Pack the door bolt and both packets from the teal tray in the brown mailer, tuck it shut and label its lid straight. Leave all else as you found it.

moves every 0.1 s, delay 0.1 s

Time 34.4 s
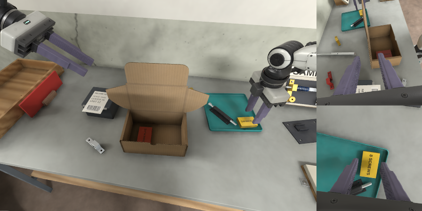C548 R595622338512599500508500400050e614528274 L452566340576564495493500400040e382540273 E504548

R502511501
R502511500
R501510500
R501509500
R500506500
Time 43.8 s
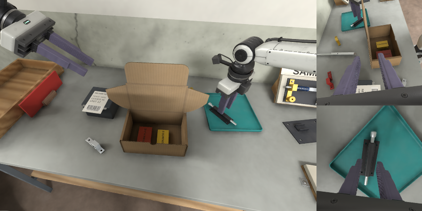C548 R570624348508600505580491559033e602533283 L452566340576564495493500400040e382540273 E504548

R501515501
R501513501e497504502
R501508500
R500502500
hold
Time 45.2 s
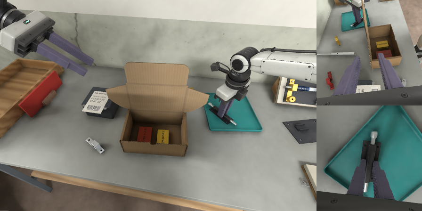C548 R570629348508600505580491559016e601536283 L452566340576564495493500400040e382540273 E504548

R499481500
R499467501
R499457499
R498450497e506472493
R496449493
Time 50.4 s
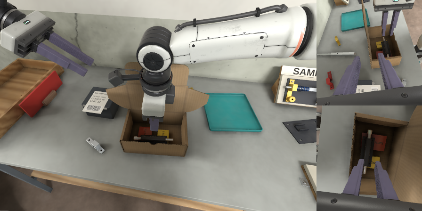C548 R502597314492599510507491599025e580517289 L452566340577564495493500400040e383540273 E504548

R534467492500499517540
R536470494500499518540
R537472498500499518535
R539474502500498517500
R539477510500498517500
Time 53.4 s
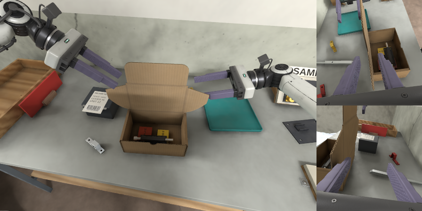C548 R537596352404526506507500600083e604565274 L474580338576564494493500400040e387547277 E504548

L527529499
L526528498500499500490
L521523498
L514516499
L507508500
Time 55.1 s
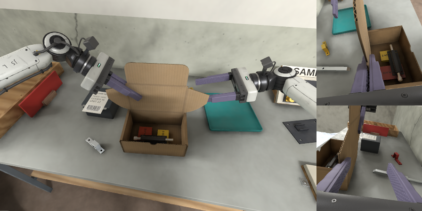C548 R537596346404526507507500600082e611567267 L487594338576564495493500400003e392553280 E504548

R487499473 L500500500500500500500
R480500476
R475500484e505501493
R472499490
R472499495
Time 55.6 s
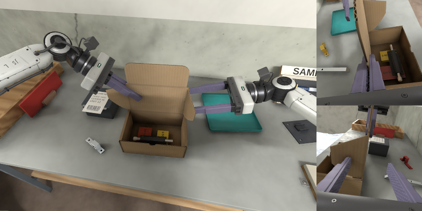C548 R527596336404526507507499600082e616569260 L487594337576564494492500400003e392553280 E504548

R472500499499499500460
R475500501500500500460
R480500501500500500460
R489500501500500500460
R498500502500501500477
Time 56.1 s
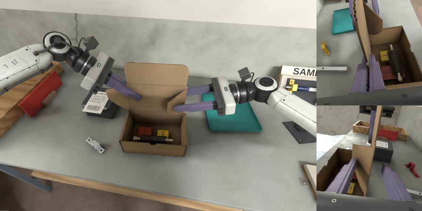C548 R515596335404526506506500600043e613571263 L487594338576564495493500400003e392553280 E504548

hold
R501500501500500500460
hold
hold
hold
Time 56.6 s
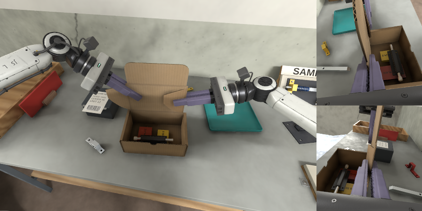C548 R516596335404526505505500600007e612571264 L487594338577564495493500400003e392553280 E504548

hold
hold
L500500499500500500527
hold
hold
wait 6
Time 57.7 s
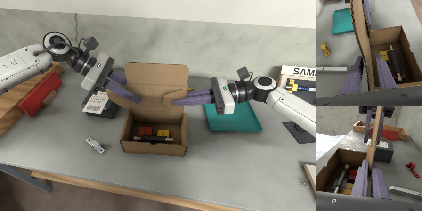C548 R516596335404526505506500600007e612571264 L487594338577564495493500400030e392553280 E504548

hold
L495499501500500500540
L486498501500500500540
L475497501500500500525e489495491
L465496501e486491489
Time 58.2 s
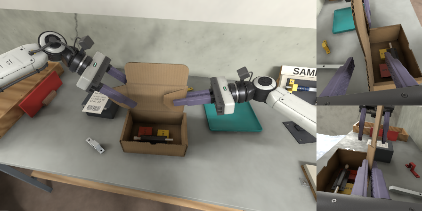C548 R516596335404526505506500600007e612571264 L483594338577564495493500400070e390553279 E504548

L462497495e483493484
L465499485
L474501477
L485501473
L496500472
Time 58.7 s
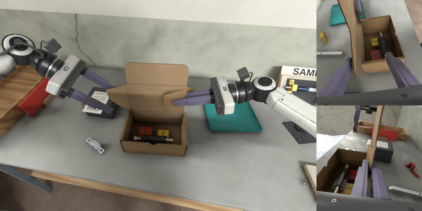C548 R516596335404526505506500600007e612571264 L466593329577564496494501400076e379549266 E504548

L505500472
L513500474
L519500478
L522500483
L521500490
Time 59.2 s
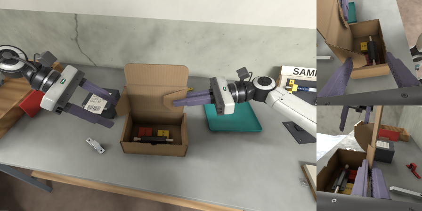C548 R516596335404526505505500600007e612571264 L472593317576564496494500400075e375548260 E504548

R500500500502502500500 L515501495
R499500497506501500500 L507502495
R499500495510501500500 L502504492
R499500494513501499500e509502489 L500506491
R499501493514501499500e509502488 L499508490
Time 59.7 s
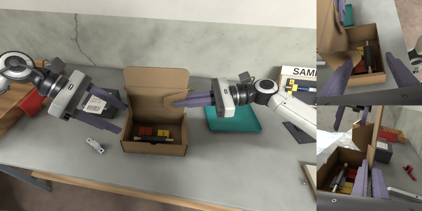C548 R516596333404526509506487599007e615572260 L476594313576564495494501400075e375549260 E504548

R499502493515501499500e508504487 L499509490
R499502493517501499500e507506486 L500510490
R499503492517501499500 L500511491
R499503493517501499500 L499512491
R498504493517500499500 L499512492
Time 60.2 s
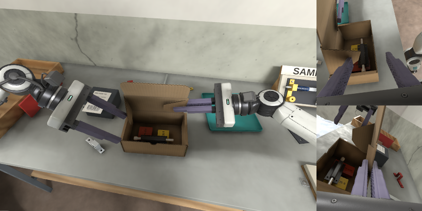C548 R515597329404524517505458590008e618575253 L475600308577564495494501400075e373549256 E504548

R498504494516500499500 L500511493
R499505494515501500500 L500510494
R499504495514501500500 L500510495
R499504496512500500500 L500509496
R499503498508500500500 L496503498500500500495
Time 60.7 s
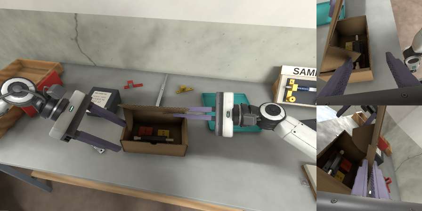C548 R515599325405521523504435576008e619579246 L475605305577564495494501400075e373550255 E504548

R499501499 L487495501
L486483507
L493469515
L501460521500501501500e505492515
L506457524
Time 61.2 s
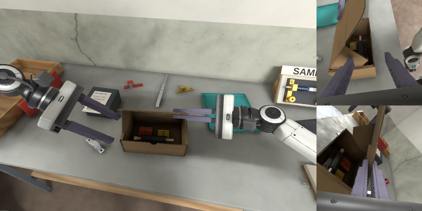C548 R515600325405520523504433575008e619580246 L471593311576564495493501400070e372546256 E504548

L508457524499500501500
L508457524
L516463520500500501500
L529473514501500502500
L539485508501500504500
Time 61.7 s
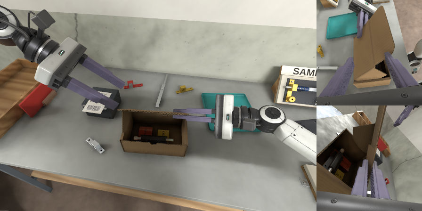C548 R515600325405520523504433575008e619580246 L480573322575566495493500400070e381544271 E504548

L545495501501500504500
L539503492502499504500e517495519
L525509483505499503500e503495504
L511514478508500502500
L502519478510500502500
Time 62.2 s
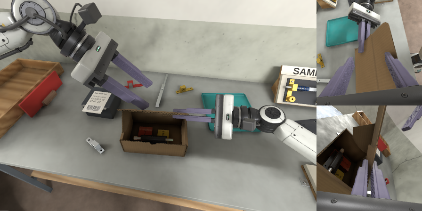C548 R515600325405520523504433574007e619580246 L496575317569572500493507400070e387541278 E504548

L500526482510499502500
L500532491511499503500
L500532501510500503500
L500527509509500502500
L499523513506500501489
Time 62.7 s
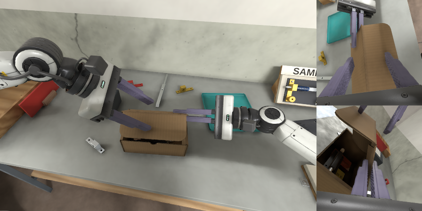C548 R515600325405520523504433574007e619580246 L496589313566573515494526404071e383545273 E504548

L498519513
L498514510
L499507506
hold
hold
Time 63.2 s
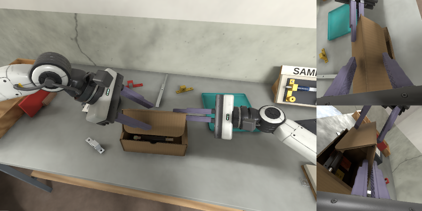C548 R515600325405520524504433574007e619580246 L496594317566573516493527404060e384547273 E504548

L499500502501499501480
hold
hold
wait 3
R500500500500500501538
hold
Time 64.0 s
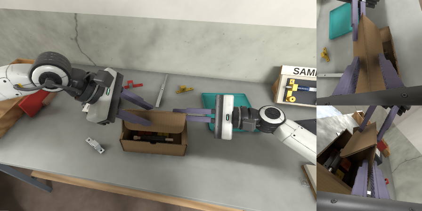C548 R515600325405520523504433574007e619580246 L496594317566573518494528404042e384547274 E504548

hold
hold
hold
hold
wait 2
R505499499e504495498
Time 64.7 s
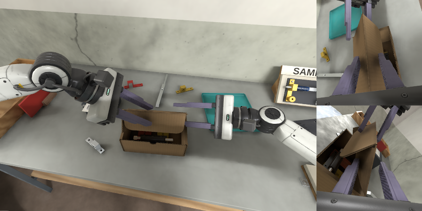C548 R515600325405519523505433574045e619580245 L496594318566573518494528404042e384547274 E504548

R516497496
R529494493 L499503498502501500500
R540492489500499499500 L499506496506500500500
R540493488501496495460 L499509494511500499500
R531496490502492489460 L499512492514500499500
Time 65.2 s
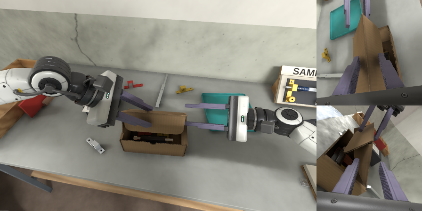C548 R529597321405521523503433574045e626574238 L496596317566572523494535406042e382549271 E504548

R524499493503490486460e510477508 L499513493515500499500
R522499493502489486500 L499514494515500499500
R522499492502489486478 L499513495514500499500
R522499492502489485500 L499512496512500500500
R522497492502488485500 L499509496505500500514
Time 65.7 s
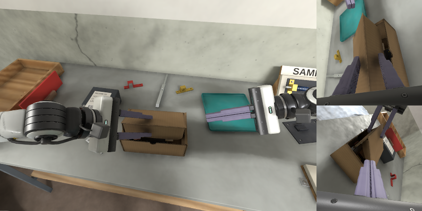C548 R543596317410544507472433568001e630563243 L496602313567561542495560420042e378556263 E504548

R522496493502488486500 L499506494493501501500
R520494494503488486500 L499505491484501502532
R519491494503488486500 L499503488481500502500
R513488497503489486500 L499501489482500501500e504487511
R503486502503489486500 L500499495485500501500
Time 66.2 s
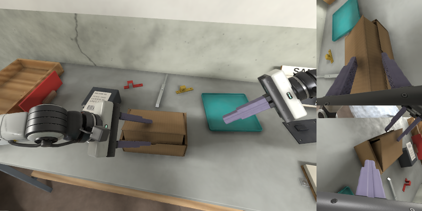C548 R554592313426567491441441555000e629557250 L495605308566569529494544410074e379551266 E504548

R495486506503489485500 L500500497487500501500
R492486509504490485500 L500503496488500501500
R490489510504490485500e481485531 L500506496490500501500
R487494511504491485500e479485530 L500508497493500501500
R485500510505491485500e478486528 L500510497495500501500
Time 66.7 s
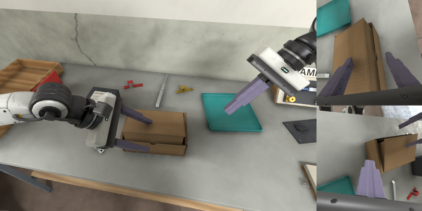C548 R551586317450585484417458537000e619549268 L495606307566574514494524403074e381550270 E504548

R484507506505491485500e478491524 L500511498496500500500
R485512502505491485500 L500511499
R486515499505491485500 L500510499
R486514498504491485500 L500509500
R485512498504491485500e476491518 L500508500
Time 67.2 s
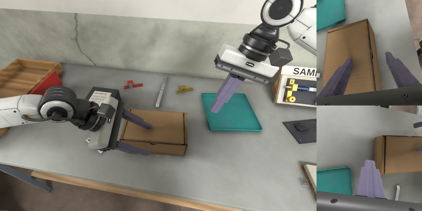C548 R543591319480597486403482519000e607546279 L495611306566575511494520402074e382552270 E504548

R488507498504492487500e481486514 L500507500
R493499498502494490500e486484510 L500507500
R497496499501496494500e491490506 L500508500
Re497496502
hold
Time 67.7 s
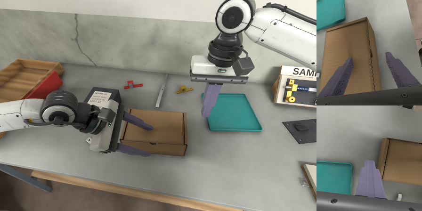C548 R538592318500600490400501506000e599540284 L495612306566574512494522403074e382553270 E504548

hold
L500508500497500502500
hold
hold
hold
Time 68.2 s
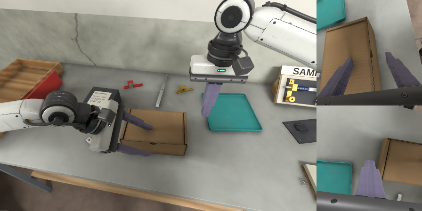C548 R538592318500599490400500507000e599540284 L495612306566574512494522403074e382553270 E504548

hold
R500501501
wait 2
R500501501 L500497499
L500486499
R500500501 L501473500
L500467500499500500462
L500470501498496497500
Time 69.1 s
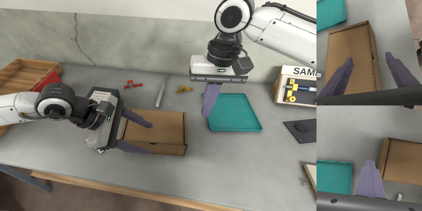C548 R538592318500599490400500507000e599540284 L495604306565575511494519402074e382549270 E504548

L500476502495491493500
L498480502494489491500
L496483503494488490500
L493487505493487490500
L491489506493487490500
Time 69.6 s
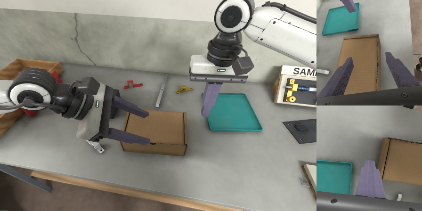C548 R538592318500599490400500506000e599540284 L494592307573567517514509401069e376547263 E504548

L489491507494487489500
L487494506493487489500
L487495507493487490500
L487496508493487490500
L486498507493488490500
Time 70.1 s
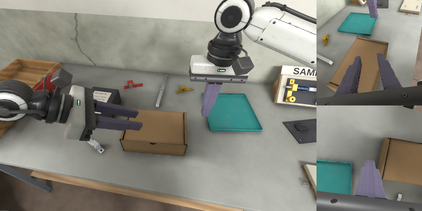C548 R538592318500599490400500506000e599540284 L487588311579554528538491408036e370544251 E504548

L486500507493488490500
L486500507493487490500
L486501507493487489500
L486502507493487489500
L485502508493487490500
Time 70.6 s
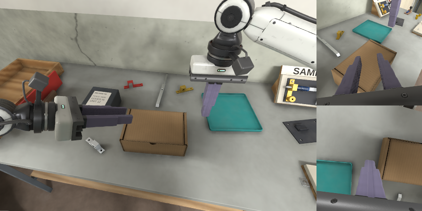C548 R538592318500599490400500507000e599540284 L479588314581543541555470422036e367541241 E504548

L486501508493488490500
L486502507493488490500
L485503507493488491500
L486504506493488492500
L486505506494488492500
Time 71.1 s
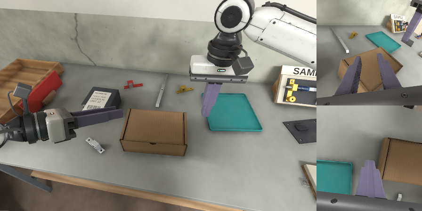C548 R538592318500599490400500507000e599540284 L471589318577535554564450442036e366539236 E504548

L486506506493487491500
L486506505493487491500
L485508504493487491500
L485508503493487491500
L486509502492487491500
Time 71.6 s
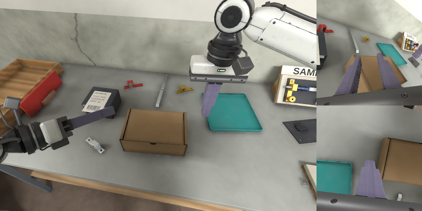C548 R538592318500599490400500506000e599540284 L464593321567530568565432466036e366538234 E504548

L486509502492486491500
L486509502493486491500
L485509502493487491500
L485510502493487491500
L485510501493486492500
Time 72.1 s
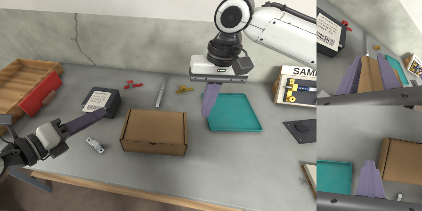C548 R538592318500599490400500506000e599540284 L456598322553530579557418493036e366539234 E504548

L485509501493486492500
L485509502493486491500
L485510502493486491500
L486510502493487491500
L486509503493487491500
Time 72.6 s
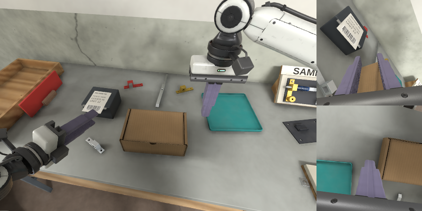C548 R538592318500599490400500506000e599540284 L448602323538533586543411515036e366541235 E504548

L485509503493486491500
L485510503493486491500
L486510505493486491500
L488509507493487491500e502509504
L491506508494489493500e502510503
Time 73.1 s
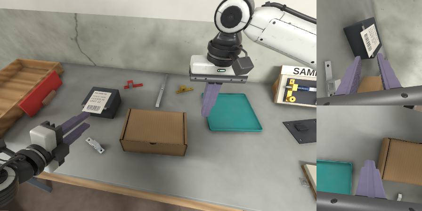C548 R538592318500599490400500506000e599540284 L440608325520540589517409537036e367545237 E504548

L495504507496492495500
L498501505498495497500
L500500502
hold
hold
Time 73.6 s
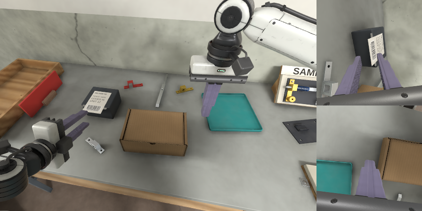C548 R538592318500599490400500506000e599540284 L438610328514544589507410543036e367548238 E504548

L501503509500501500500
L502505518
L503505521500501500500
L503503521
L503502518
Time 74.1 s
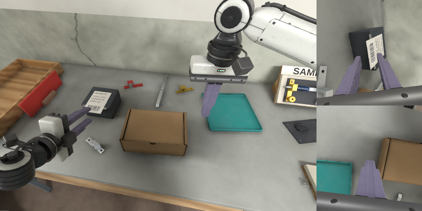C548 R538592318500599490400500506000e599540284 L438612335515544589507410543036e369552242 E504548

L502500515
L501499509
hold
hold
L500501499500500500464
hold
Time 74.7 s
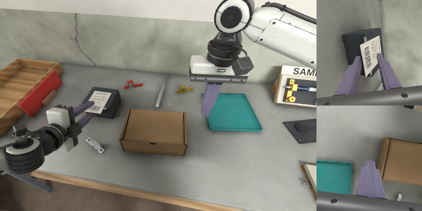C548 R538592318500599490400500506000e599540284 L439612340515544589507410543036e370554244 E504548

L500500500
hold
hold
hold
hold
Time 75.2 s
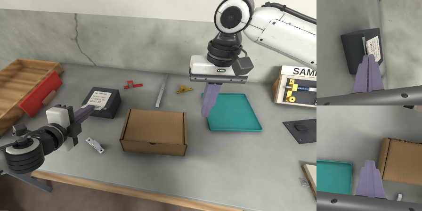C548 R538592318500599490400500506000e599540284 L439611341515543589507410542000e370554244 E504548

hold
L500495498
L500485498
L500477498
L500473499
L500470501
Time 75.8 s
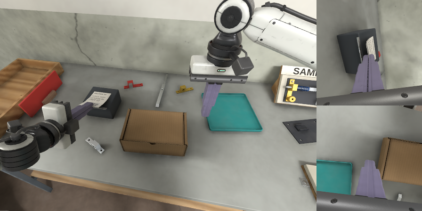C548 R538592318500599490400500506000e599540284 L439604340515544589507410543000e369549243 E504548

L500468501500501500500
L501467500500504500500
L502468499501508499500
L504469498501512499500
L505470495501516498500
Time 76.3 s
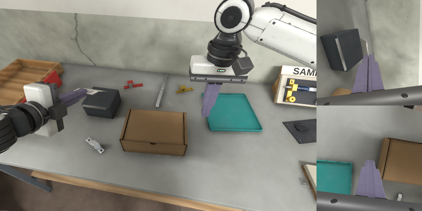C548 R538592318500599490400500506000e599540284 L440588340520544588510410543000e366541238 E504548

L507473490502518497500
L510477485503518497500
L514488480504518497500
L516500477504518496500
L519509477504518497500
